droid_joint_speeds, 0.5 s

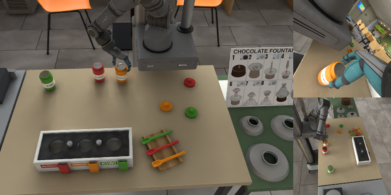R joints 20 37 -61 135 -127 -77 -1, 156 -182 96, -1 1 -100, 51 86 0, 66, tips 13 -1 105, 18 79 106, 3 78 105. Torso joints 588. Base. Camera 1083 -151 962, -64 7 -77, 7 100 2

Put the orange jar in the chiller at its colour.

[0.04, 0.04, 0.05, -0.01, 0.04, 0.01, -0.03, 0.33, -0.001, 0.006, 0.000, 0.000, -0.009, 0.000, 0.000, -0.017, 0.000, 0.000, 0.000, 0.000, 0.000]
